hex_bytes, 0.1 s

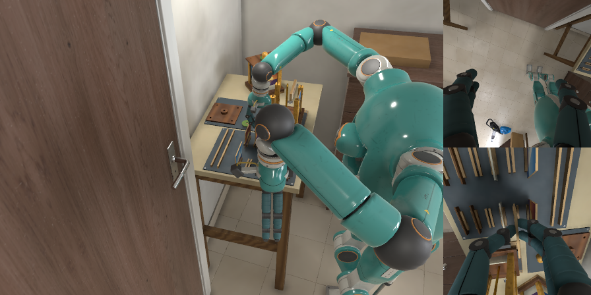R 87 996 1264, -6 100 2, -94 -7 34, 0, tips 0 -9 145, 12 7 147, -12 8 146. L 70 694 582, 0 100 1, 7 -1 100, 126, tips 0 75 145, 12 -74 147, -12 -74 147. Base. Camera 1111, -4 66 75, 100 5 0

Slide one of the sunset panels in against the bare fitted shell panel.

7947E47048187DD97BFFF800800800800800800800800800800800800800800800000800800800800800800800800800800800800
